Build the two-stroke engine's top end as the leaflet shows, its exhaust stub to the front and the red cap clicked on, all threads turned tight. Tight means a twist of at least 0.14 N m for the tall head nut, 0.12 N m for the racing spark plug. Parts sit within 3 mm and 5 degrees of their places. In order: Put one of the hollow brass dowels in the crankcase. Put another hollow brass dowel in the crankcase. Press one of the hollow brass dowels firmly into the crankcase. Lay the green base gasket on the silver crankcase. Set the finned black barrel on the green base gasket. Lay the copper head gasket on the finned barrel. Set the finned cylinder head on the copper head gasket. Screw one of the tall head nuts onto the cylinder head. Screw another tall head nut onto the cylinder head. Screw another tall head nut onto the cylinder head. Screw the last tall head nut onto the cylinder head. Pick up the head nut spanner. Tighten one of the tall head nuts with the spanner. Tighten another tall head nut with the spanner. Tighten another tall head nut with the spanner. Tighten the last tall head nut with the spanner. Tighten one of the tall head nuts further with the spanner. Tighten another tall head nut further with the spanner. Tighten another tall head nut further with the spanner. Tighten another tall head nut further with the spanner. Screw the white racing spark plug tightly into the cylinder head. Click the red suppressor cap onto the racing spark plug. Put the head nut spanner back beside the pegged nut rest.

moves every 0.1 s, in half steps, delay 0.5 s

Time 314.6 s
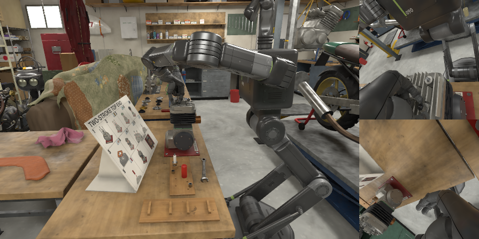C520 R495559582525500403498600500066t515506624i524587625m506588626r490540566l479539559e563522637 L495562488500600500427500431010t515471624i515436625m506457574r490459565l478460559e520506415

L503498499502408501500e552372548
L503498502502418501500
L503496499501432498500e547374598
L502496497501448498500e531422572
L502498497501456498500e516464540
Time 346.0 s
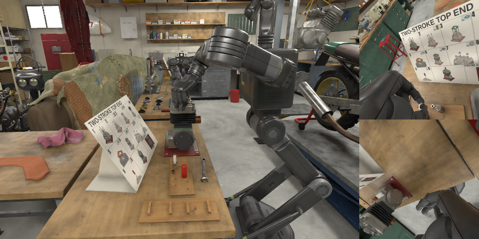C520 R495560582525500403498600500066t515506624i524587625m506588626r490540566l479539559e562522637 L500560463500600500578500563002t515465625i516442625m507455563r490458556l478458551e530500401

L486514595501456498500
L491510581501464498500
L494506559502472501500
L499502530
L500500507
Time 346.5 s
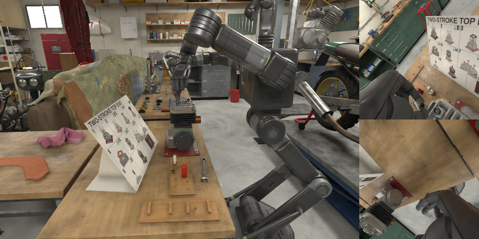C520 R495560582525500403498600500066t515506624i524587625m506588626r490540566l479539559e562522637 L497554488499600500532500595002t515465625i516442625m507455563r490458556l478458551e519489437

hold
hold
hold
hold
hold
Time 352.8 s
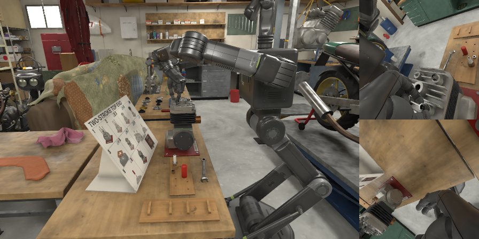C520 R495559582525500403498600500066t515506624i524587625m506588626r490540566l479539559e563522637 L494562505500600500423500563006t517469625i516440626m507455563r490457556l478458551e513503458

Lm499502504r500502504
L503498499500470500500l501500504
L503498499500426500500m500500502l500500502
L501498498500390500500r500500502
L501498496502378501500m500499501r500499501
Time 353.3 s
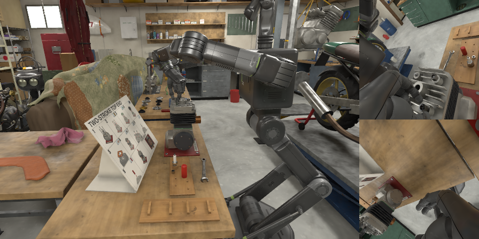C520 R495560582525500403498600500066t515506624i524587625m506588626r490540566l479539559e563522637 L494562505501600500423500564009t516470625i515436626m507456568r490459561l478460555e513503458

L501500496500374500500m500499501r500499501
L502498497500372500500m500499501e508510389
L504498498500372500500m500499501
L504496498502374501500m499499501
L503494499502374501500e541466395
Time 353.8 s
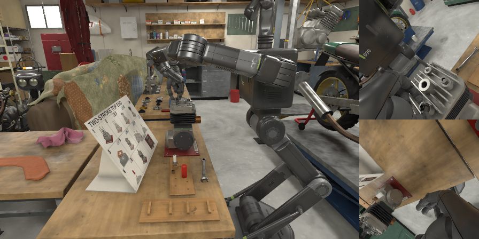C520 R495560582525500403498600500066t515506624i524587625m506588626r490540566l479539559e563522637 L494562505500600500402500521008t516470625i515436626m507458572r490461565l479461559e512506453

L502496497502374501500
L504498498502376501500e557420435
L504498498502380501500
L503498499501386503500e567366515
L503498502502392501500
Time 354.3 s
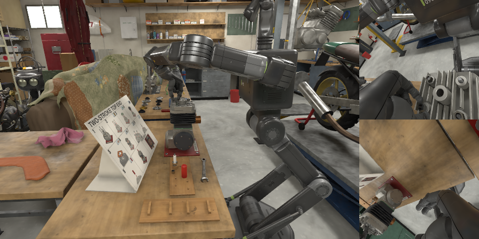C520 R495559582525500403498600500066t515506624i524587625m506588626r490540566l479539559e563523637 L494562505500600499432499427009t516470625i515436626m506457574r490460566l479461560e515507428

L504498501502400501500e594326635
L502494497502422501500
L500494493499448502500e564416609
L499496494500466500500e530466555
L499500494500472500500e516484530
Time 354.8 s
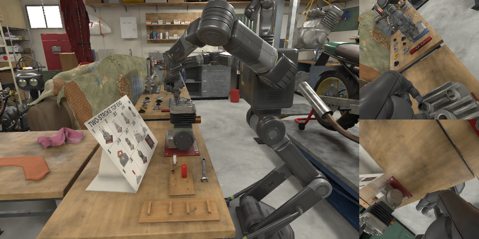C520 R495560582525500403498600500066t515506624i524587625m506588626r490540566l479539559e563523637 L494562505500600499523499403009t516470625i515436626m506457574r490460566l479461560e528487416

L499500497502472501500e512488528
L502498501500472500500e513488531
L502496501500472500500e509490526
L502496501500472500500e504496512
L501498498502470501500e496504499
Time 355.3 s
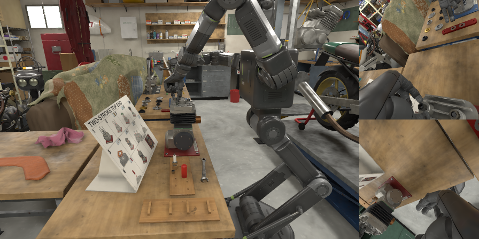C520 R496559582525500403498600499066t515506624i524587625m506588626r490540566l479539559e562523637 L494561505500600499568499426009t516470625i515436626m506457574r490460566l479461560e544461439

L502500497500444500500e480516494
L499500497500412500500e462528498
L501498498500386500500e445540516
L500498500502378501500e434554532
L503498499500374500500e426568541
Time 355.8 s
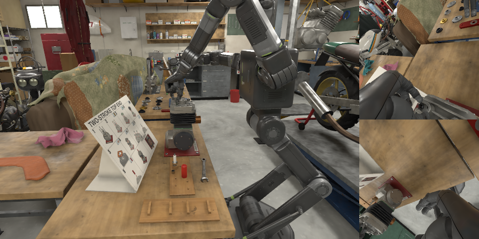C520 R496560582525500403498600500066t515506624i524587625m506588626r490540566l479539559e562522637 L494561505500600499582500443009t516470625i515436626m506457574r490460566l479461560e546458445

L501500498500374500500e418588546
L502500497498374499500e434578557
L502500497498374499500t499498500i500501500e442582557
L504500498498374499500e441598547
L506500499500374500500t499497500i500502500e438618528
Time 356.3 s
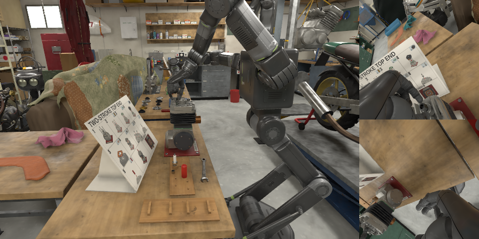C520 R495559582525500403498600500066t515506624i524587625m506588626r490540566l479539559e562522637 L494561505500600501598500518009t516470625i515436626m506457574r490460566l479461560e537465446

L503502495500406500500t500494500i501506500e452602513
L502502494498450499500t500494500e473566501
L502502494t500494500i501506500
L503500495500500500500t501494498i501504499
L502500497502534501500t501488496i501508497m500500498r500500498l500500498e507480497
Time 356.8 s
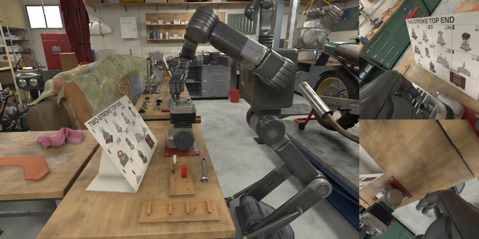C520 R495560582525500403498600500066t515506624i524587625m506588626r490540566l479539559e562522637 L494561505500600500536500593007t515469625i515437626m506457574r490460566l479461560e521485456

L502500497500578500500t502483493i502513494m501500497r500500497l501500497e515458479
L502500497500612500500m501500497
L501498496500624500500m500500497r500500497l501499497e512468436
L501498496501626498500t501485495m500500497r500500497
L501498496500626500500m500500497l500500498
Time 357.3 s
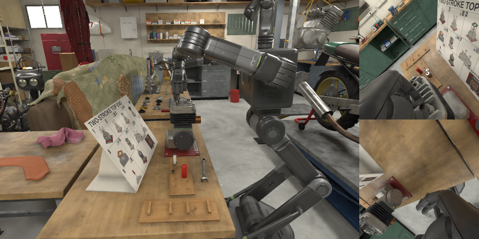C520 R495559582525500403498600500066t515506624i524587625m506588626r490540566l479539559e563522637 L494562505500600500505500600002t515466625i516442626m506456574r490460566l479461559e515499457

L502498497500626500500m500500497r500500497l500500498e513502393
L502498497502628501500
L502498497503628499500m500500497r499499497l500499498e524526380
L504498498503626499500
L504498498500618500500i502514495m500500497l500499498
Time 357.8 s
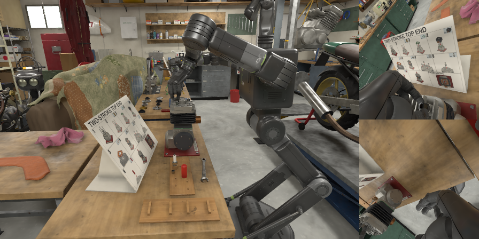C520 R495560582525500403498600500066t515506624i524587625m506588626r490540566l479539559e562523637 L494562505501600500582500557001t516465624i516442625m506456569r491460561l479460555e517491446

L504498498502608501500
L501498498503596499500m500499498r500499499l500499499
L501498498504592498500e507536466
L501496498501588498500e494554481
L501496498503588499500r500498499e481592492
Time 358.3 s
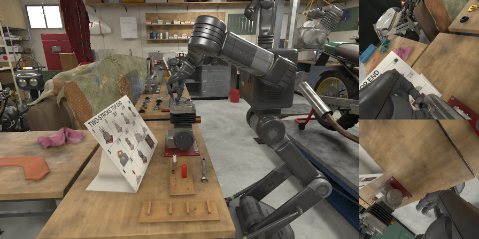C520 R495560582525500403498600500066t515506624i524587625m506588626r490540566l479539559e562523637 L494562505500600499591499459000t516463624i516441625m507456565r490459557l478459552e522495419

L503498499501596498500e469626510
L502498497501606498500e464614538
L504498498500616500500
L504498498502622501500
L504498498502626501500e460518601
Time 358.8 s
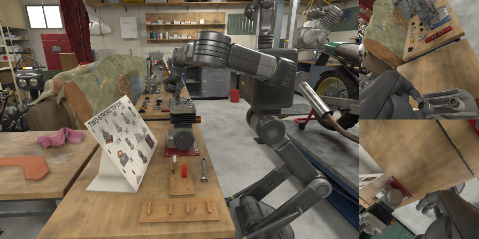C520 R495559582525500403498600500066t515506624i524587625m506588626r490540566l479539559e563522637 L494562505500600499537499407000t515463624i516440625m507455563r490458556l478458551e524505407

L504498498500628500500e463494610
L504498498500628500500
L504498498499628502500e479454616
L505496496499626502500e489424611
L505496496498626503500e500406607
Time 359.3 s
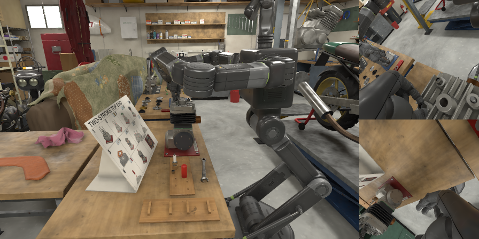C520 R495560582525500403498600500066t515506624i524587625m506588626r490540566l479539559e563522637 L494562505500600500451500413000t514463624i516441625m507455562r490457556l478458551e516527417

L503496495499626502500e511410600
L503496495499624502500e521410587
L502496494499590502500e519432561
L502496494498546503500
hold
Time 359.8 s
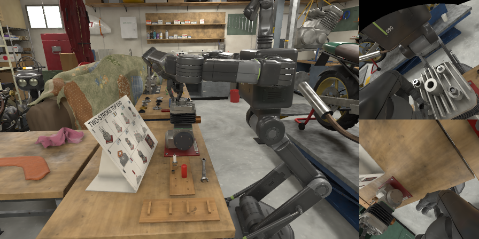C520 R495559582525500403498600500066t515506624i524587625m506588626r490540566l479539559e563522637 L494562505501600501400501498002t515465625i516442625m507455562r490457556l478458551e510521442

hold
hold
Lt500490497i501507498
Lt500498500i500501500
Lt500501500i500499500
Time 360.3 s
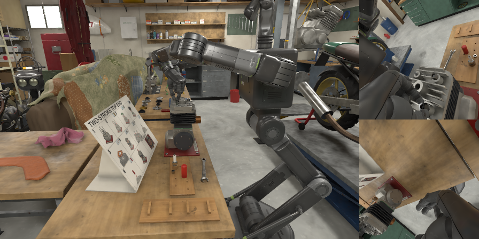C520 R495560582525500403498600500066t515506624i524587625m506588626r490540566l479539559e563522637 L494562505501600501423500564002t516465625i516443625m507455562r490457556l478458551e513504458

Lt500501500i500499500
Lt500501499i500498499
Lt500502500i500497500
Lt500503499
Lt500502500
L502498497500500500500i499498500m500501505r500502504l500502504
Lm500501504l500501503
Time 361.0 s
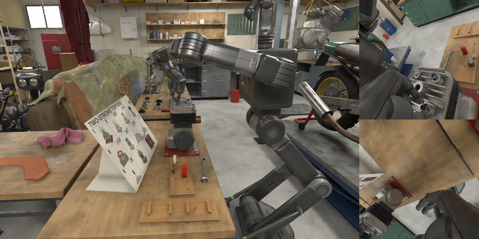C520 R495559582525500403498600500066t515506624i524587625m506588626r490540566l479539559e563522637 L494562505501600500423500564005t516468625i516441625m507455562r490457556l478458551e513504458

Lm500501508r500502507l501502505
L501500498m500500505r500500504l501500503
L501500498500482500500r500500504l500500503
L501498498500440500500t500499499m500500502l500500502
L502498497500400500500m500500502r500500502
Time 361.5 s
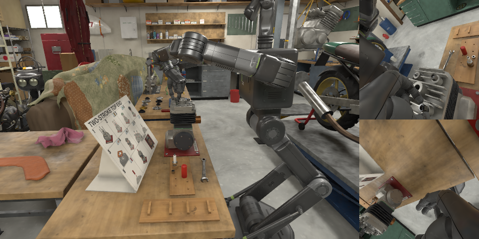C520 R495560582525500403498600500066t515506624i524587625m506588626r490540566l479539559e563522637 L494562505500600500423500564009t516471625i516438625m507456564r490457557l478459552e513504458

L501498496500380500500m499500502l501500501
L502498497500376500500m499500502r500501501l501500501
L502498497500374500500r500501501
L504498498500372500500l500501501
L504498498502374501500m500500501
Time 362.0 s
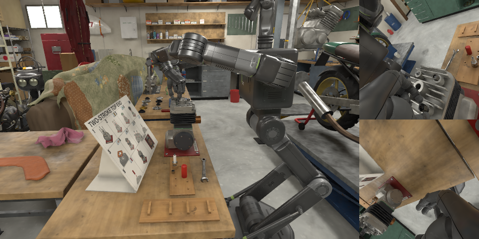C520 R495560582525500403498600500066t515506624i524587625m506588626r490540566l479539559e563522637 L494562505500600500415500552009t516471625i515437625m507456571r490459564l478460558e513505456

L504496498502372501500e539474386
L502496497502372501500
L501496498502374501500e554434425
L503498499502380501500
L504498501501386503500e564376498
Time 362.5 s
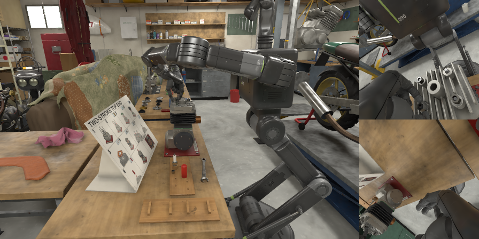C520 R495559582525500403498600500066t515506624i524587625m506588626r490540566l479539559e563522637 L494562505500600499410500456009t516470624i515437625m506457574r490460566l479461559e513508435

L504498501501392503500e573344553
L504496501502396501500
L502496497502414501500
L501496496502440501500e570400621
L499496494500460500500e540452573
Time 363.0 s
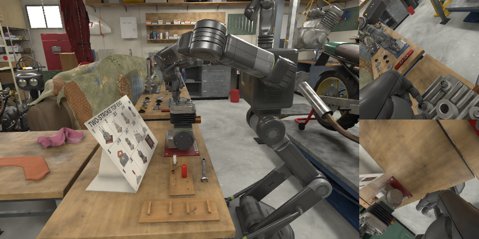C520 R495559582525500403498600500066t515506624i524587625m506588626r490540566l479539559e563523637 L494562505501600499491499400008t516470624i515437625m506457574r490460566l479461560e523496415

L501498496500470500500e521480536
L501498496500472500500e514486526
L501500498500472500500e513488531
L500498500502472501500e509490526
L502498501500472500500
